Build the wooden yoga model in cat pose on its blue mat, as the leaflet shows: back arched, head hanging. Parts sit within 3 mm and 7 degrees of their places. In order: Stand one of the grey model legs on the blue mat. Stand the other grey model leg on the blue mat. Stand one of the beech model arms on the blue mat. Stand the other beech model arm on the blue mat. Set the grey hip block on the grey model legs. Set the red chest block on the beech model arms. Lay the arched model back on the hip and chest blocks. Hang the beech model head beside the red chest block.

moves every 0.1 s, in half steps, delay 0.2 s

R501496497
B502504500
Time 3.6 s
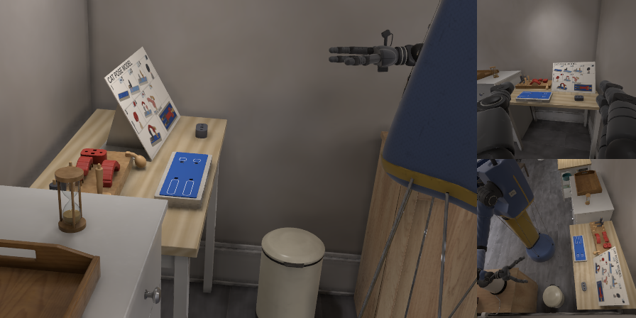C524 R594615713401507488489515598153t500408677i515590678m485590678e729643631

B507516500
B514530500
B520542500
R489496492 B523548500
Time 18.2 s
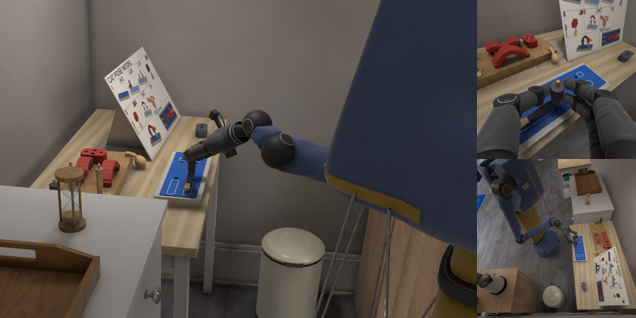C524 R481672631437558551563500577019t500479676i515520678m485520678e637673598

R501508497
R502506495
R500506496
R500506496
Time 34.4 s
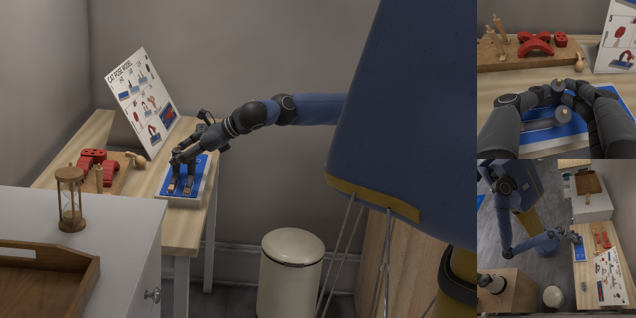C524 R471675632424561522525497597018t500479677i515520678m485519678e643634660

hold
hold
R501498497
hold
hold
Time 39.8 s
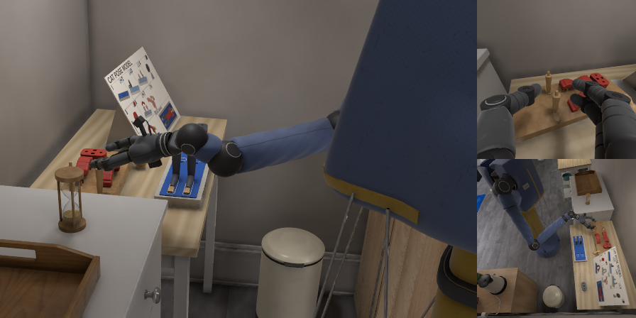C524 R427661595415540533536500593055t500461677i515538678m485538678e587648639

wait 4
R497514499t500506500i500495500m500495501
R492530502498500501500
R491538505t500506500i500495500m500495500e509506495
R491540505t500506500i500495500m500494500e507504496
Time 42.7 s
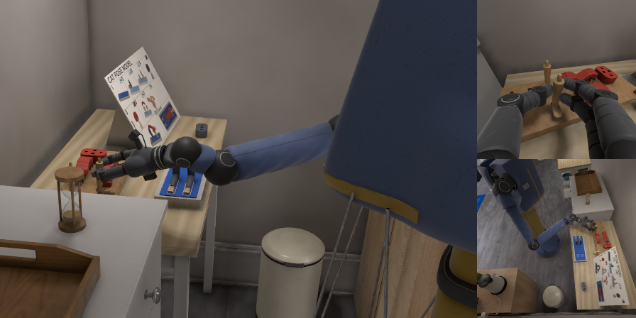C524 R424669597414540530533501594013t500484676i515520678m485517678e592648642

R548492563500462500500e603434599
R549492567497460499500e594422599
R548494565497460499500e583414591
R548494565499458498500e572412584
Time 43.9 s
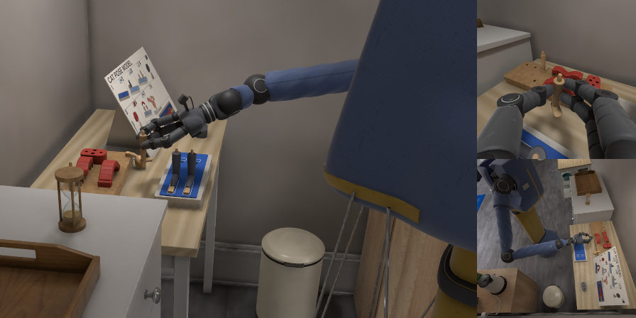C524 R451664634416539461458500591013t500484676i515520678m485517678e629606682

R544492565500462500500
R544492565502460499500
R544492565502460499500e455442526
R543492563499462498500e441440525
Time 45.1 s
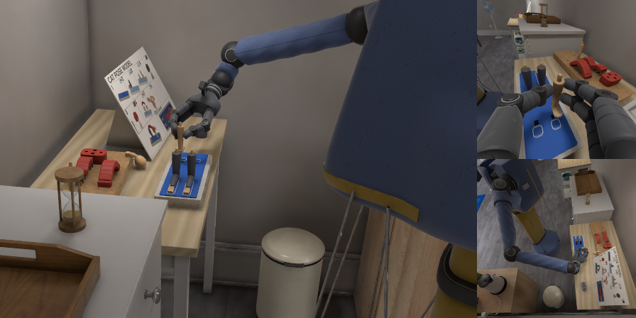C524 R471669663461539417410500543013t500484676i515520678m485517678e600581691

hold
hold
R501498497
hold
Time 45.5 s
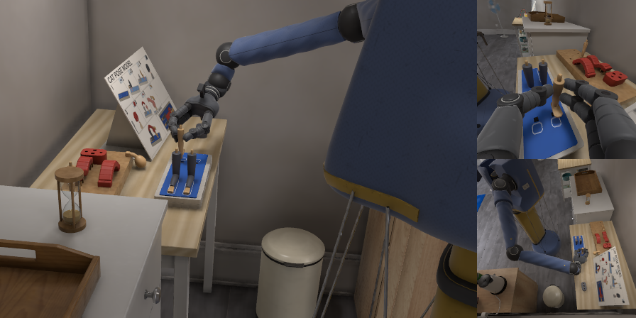C524 R471670663463540416408500540013t500484676i515520678m485517678e598581691

hold
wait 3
R503498496
R504498498499502503500
R506500499500502504500
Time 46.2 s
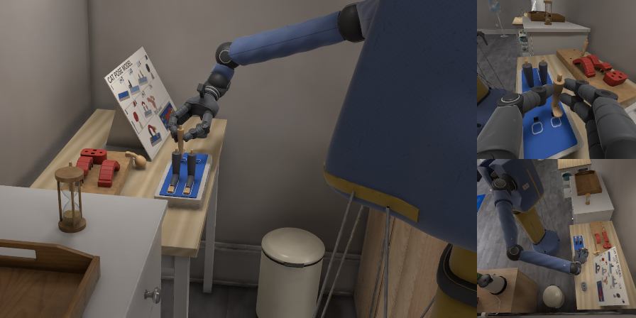C524 R471670663463540416408500540013t500484676i515520678m485517678e598580691

R509500500500504504500
R507502501500504504500
R507506501501504506500
R504506498
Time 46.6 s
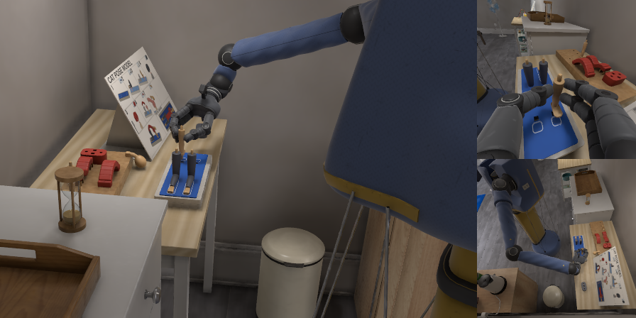C524 R472671664460538417409498542013t500484676i515520678m485517678e602582691

R504504498
R501502497
R501502497
R500500496
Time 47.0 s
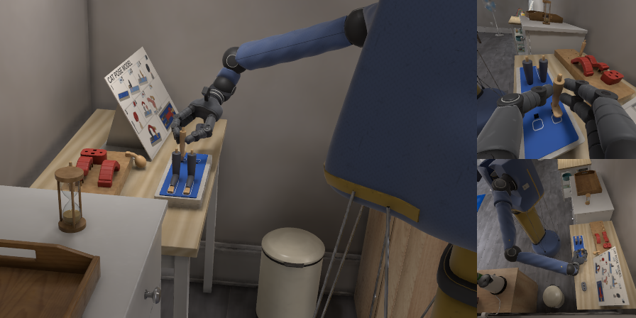C524 R473673664459538417410496543013t500484676i515520678m485517678e603584690

R502502495
R503504496
R501506497
R501506497
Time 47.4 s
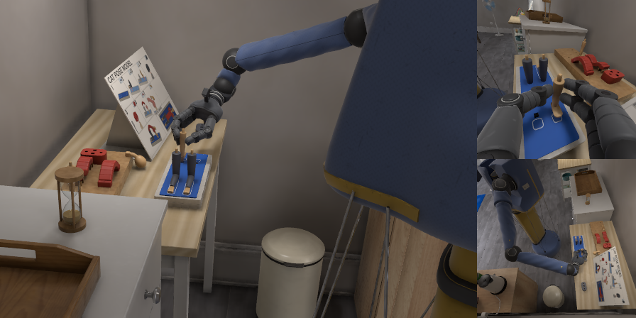C524 R473674664459538417410496543013t500484676i515520678m485517678e603584690

R501508497
R501508497
R501508497
R501506497
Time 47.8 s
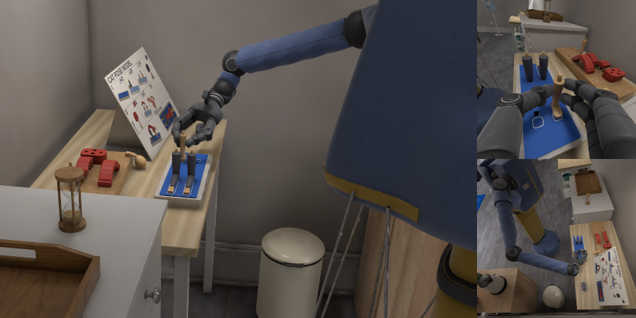C524 R473676664459538417410496543013t500484676i515520678m485517678e602585690

hold
hold
hold
Rt500506498i500495499m500495499
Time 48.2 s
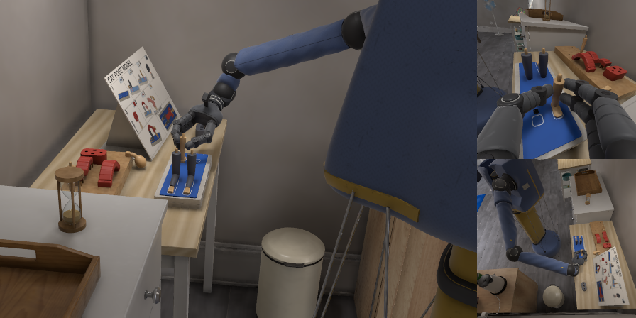C524 R473677664459538417410496543013t500484676i515520678m485517678e601586690

Rt500499500i500499500m500499500
Rt500498500i500501500m500501500
Rt500497500i500503500m500503500
Rt500497500i500504500m500504500
Rt500491500i500508500m500508500
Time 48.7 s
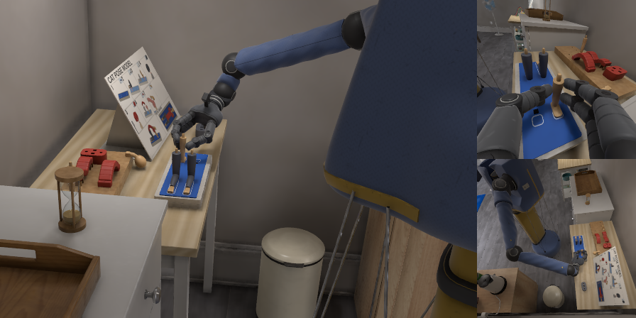C524 R473677664459538417410496543017t500481677i515522678m485518678e601586690

Rt500484500i500515500m500515500
Rt500483500i500515500m500517500
Ri500509500
hold
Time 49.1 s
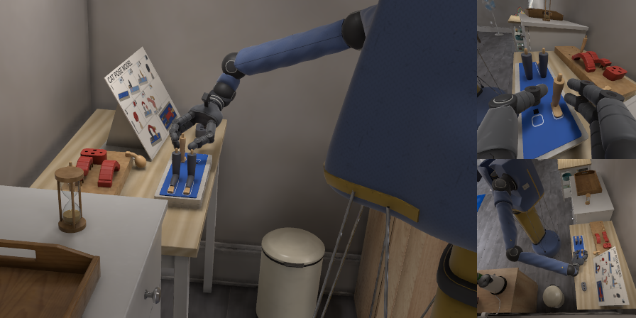C524 R473677664459538417410496543045t500466677i515535679m485532679e601586690

hold
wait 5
R502486499
R504470503
R500454500
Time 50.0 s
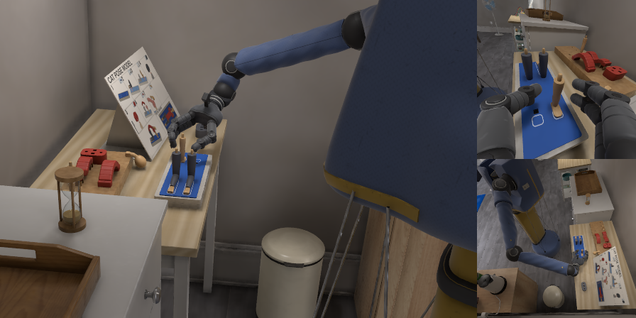C524 R473677664459538417410496543055t500461677i515538679m485538679e602585690

R489446488
R466452466499502498500
R440468444e470508491
R424482427499502498500e456516485
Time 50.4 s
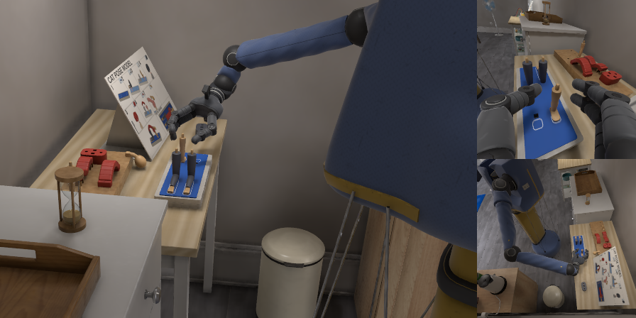C524 R470667662458538418410496544055t500461677i515538679m485538679e604583691

R420486423500504500500
R420486423502504499500
R422486422502504499500
R420484423499504498500
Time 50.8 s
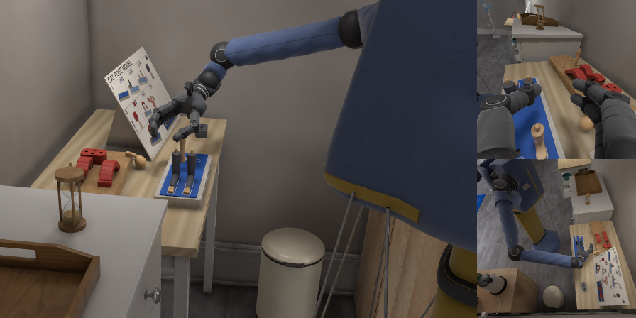C524 R454665647457539418411497545055t500461677i515538679m485538679e595587688

R423486425499506498500e444522476
R421486425
R421486425500504500500
R420486423500504500500
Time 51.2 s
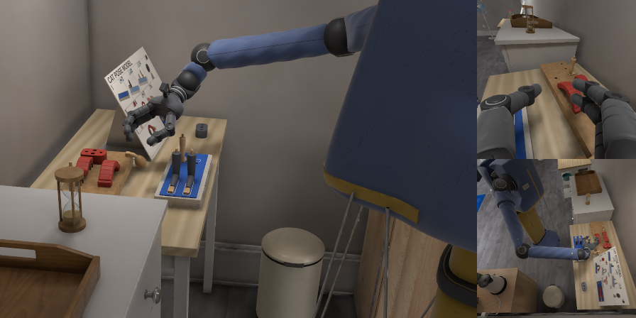C524 R437662632456539419412499547055t500461677i515538679m485538679e583592683

R421486425502506499500
R423486425502506499500e434514465
R425486424e433508464
R428486430500504500500e434506463
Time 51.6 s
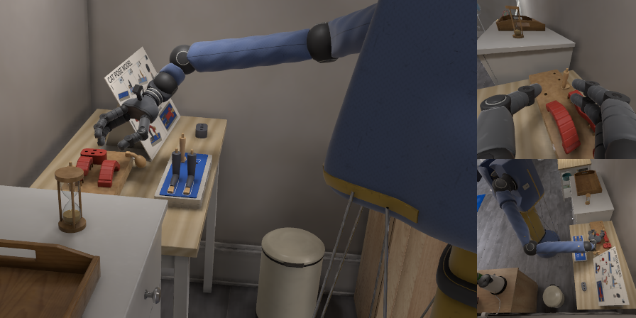C524 R422660619454539420413499549055t500461677i515538679m485538679e569595676

R438488440
R456496456499504498500
R478508476
R494512489
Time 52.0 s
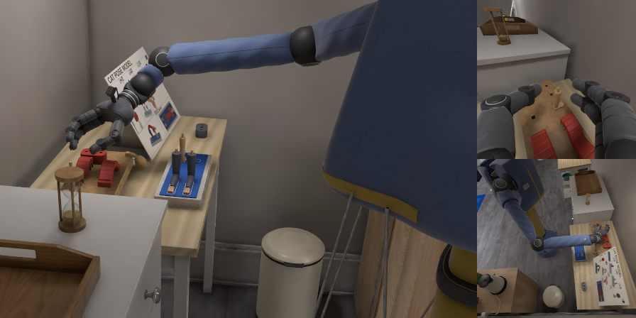C524 R408658605453539421414500550055t500461677i515538679m485538679e557597669

R500506496
hold
hold
hold
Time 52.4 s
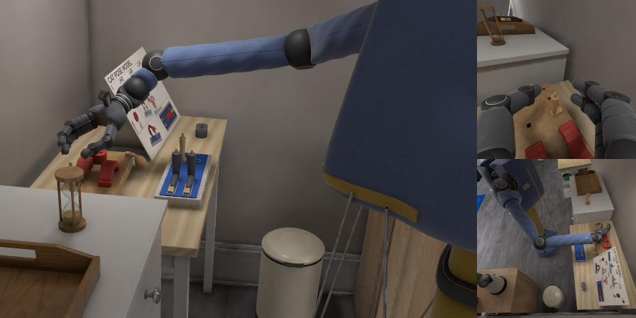C524 R406660604453539421414501552055t500461677i515538679m485538679e556598668

hold
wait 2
R499512494502500499500t500506500i500494500m500494500
R498528488
R496540484t500506500i500494500m500494500
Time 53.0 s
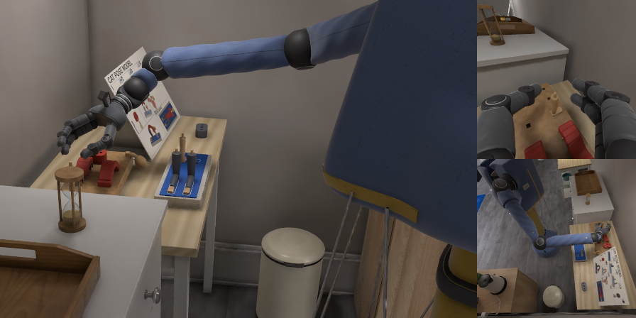C524 R406661604453539421414500552053t500462677i515537679m485537679e556598667

R497544486502500499500t500506500i500494500m500494500
R497536486t500506500i500494500m500494500
R496528488t500506500i500494500m500494500
R498522492t500506500i500494500m500494500
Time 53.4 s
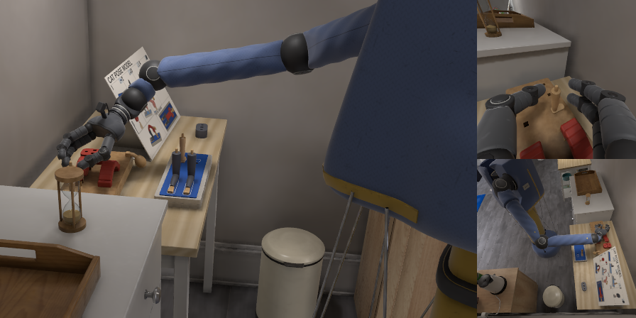C524 R405670601453540421414501551037t500470677i515529679m485529679e554602664

R499520494t500506500i500494500m500494500
R499512494t500506500i500494500m500494500
Rt500506500i500494500m500494500
Rt500506500i500494500m500494500
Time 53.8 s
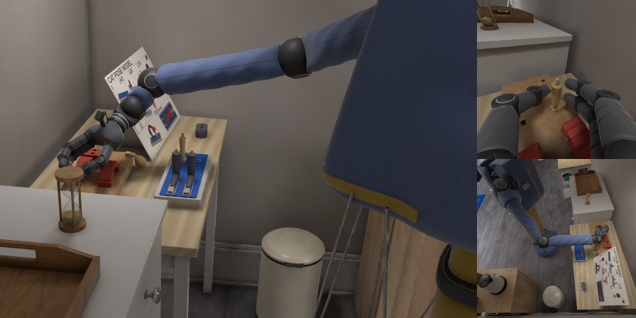C524 R404675600453540421414501551021t500478677i515521679m485522679e552603662

R501496497t500506500i500494500m500494500
Rt500501499i500498499m500494499
Rt500505498i500495498m500496498
Rt500510496i500492497m500493497
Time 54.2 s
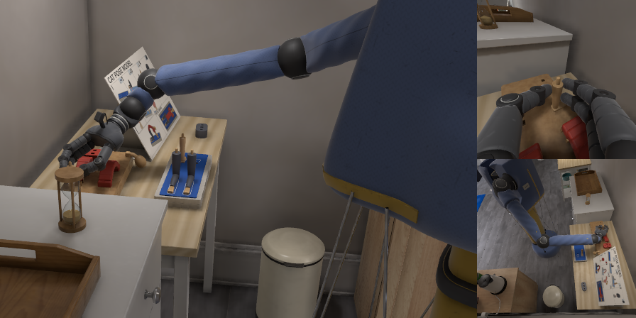C524 R404675600453540421414501551015t500481678i515518679m485518679e552603662

Rt500514494i500490496m500492496
hold
Rt500513495m500491497
R501496497m500490497
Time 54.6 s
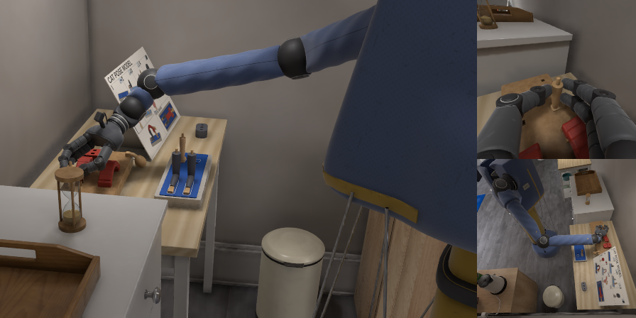C524 R404675600453540421414501551013t500482676i515517678m485517678e552603662

R501484497e494486506
R501468497e500484509
R504446498500508500500e524494519
R509434500499520498500
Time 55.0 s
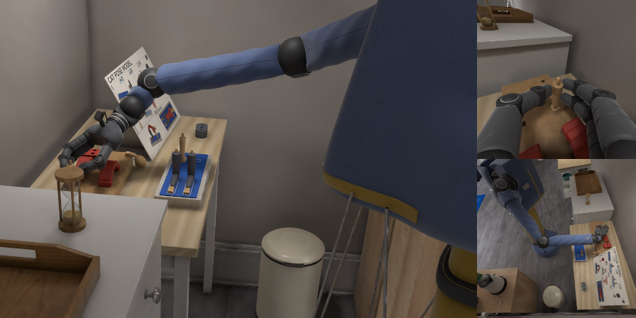C524 R404670600453540422415501552013t500482677i515517678m485517678e553602663

R530436518500530500500
R556448536501534502500
R576464552499536503500e640532545
R585474556498538501500e643528539
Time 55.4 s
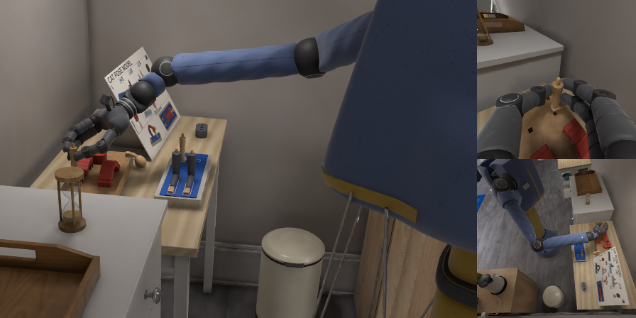C524 R409660604439541432425501567013t500482677i515517678m485517678e571606671

R590480561498538501500e644524531
R589482559499538503500e638516524
R589484559499538503500
R589482559499538503500
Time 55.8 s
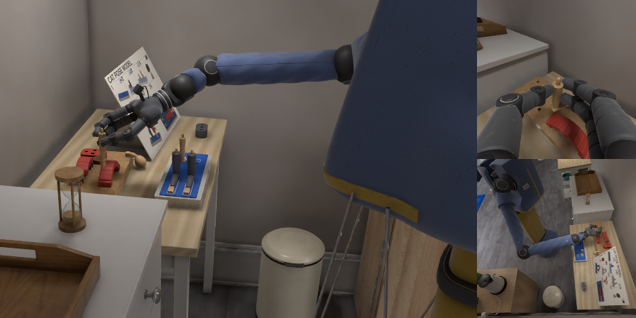C524 R427655617423541451446500584013t500482677i515517678m485517678e601610678

R589482561501538502500
R589482561500538500500e617488510
R586482558498538501500e608482508
R584482559499538503500e604482503
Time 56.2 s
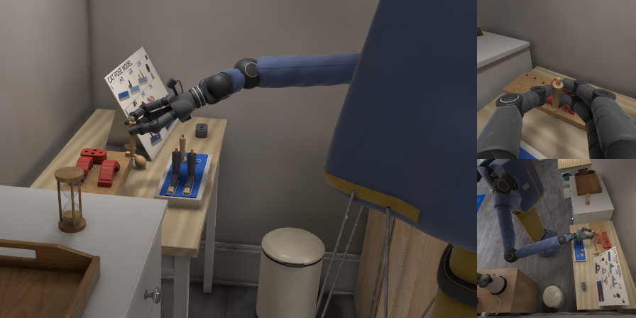C524 R448651633412541477475500597013t500482677i515517678m485517678e627609681

R586484558501538502500e599482499
R586482558501538502500e592478498
R583482557501538502500e587476497
R581486558501538502500e578478492
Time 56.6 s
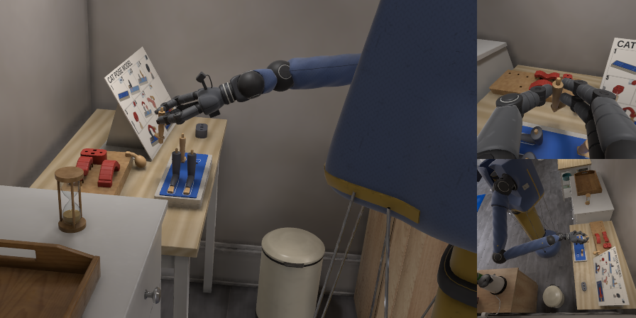C524 R464648644409540499499500600013t500482677i515517678m485517678e647605681

R573498551501538502500e561492487
R561516542501538502500
R541536526503536501500
R524552515503534501500
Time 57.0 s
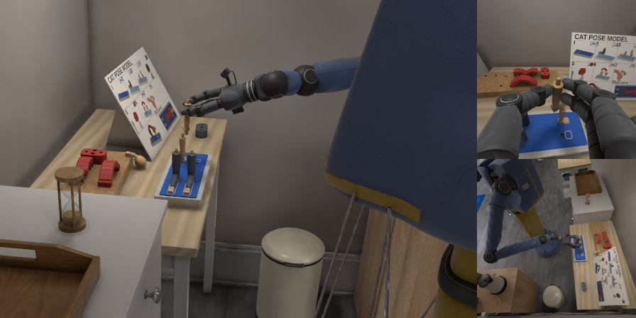C524 R481648657412540525528500596013t500482677i515517678m485517678e660602679

R509558504503528501500
R502558499501524502500e477574458
R500558496501522502500e473572458
R499556494503522501500e469572455
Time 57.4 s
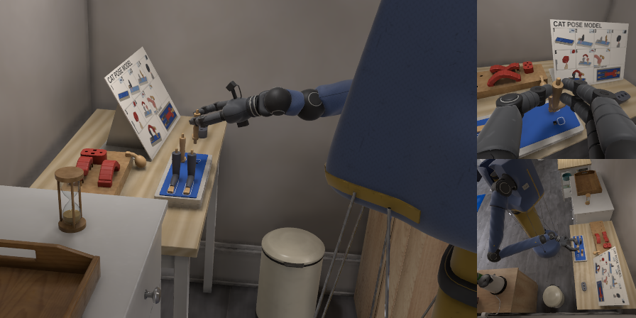C524 R483660659418540541545501589013t500482677i515517678m485517678e659616671

R497546495502518499500e472562461
R499536494502514499500e478548467
R497518495
hold
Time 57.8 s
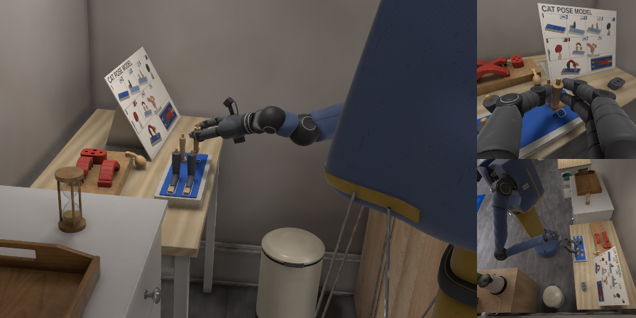C524 R483668659423540550554500584013t500482677i515517678m485517678e654628664

R498498496
hold
hold
hold
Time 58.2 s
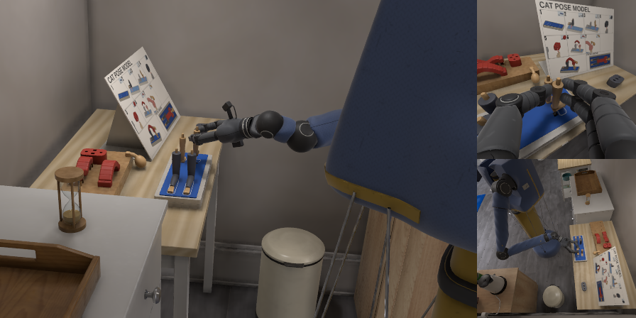C524 R483669659423539551555500584013t500482677i515517678m485517678e653629662

hold
R498496496
hold
hold
R501498497
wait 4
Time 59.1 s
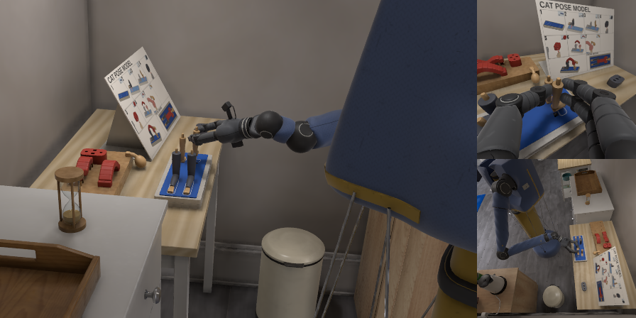C524 R483669659423539551555500583013t500482677i515517678m485517678e652630662

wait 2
R503498496501502497500
R505500497
R507504496500502496500
R505504497501502497500
R503504496
hold
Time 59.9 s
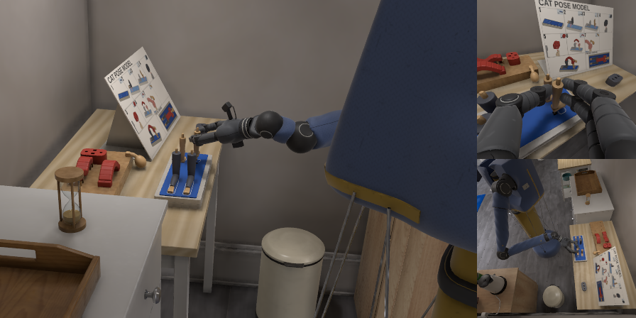C524 R484670659425541552556498583013t500482677i515517678m485517678e652630662

R500502496
R501502497
R501504497
R501504497
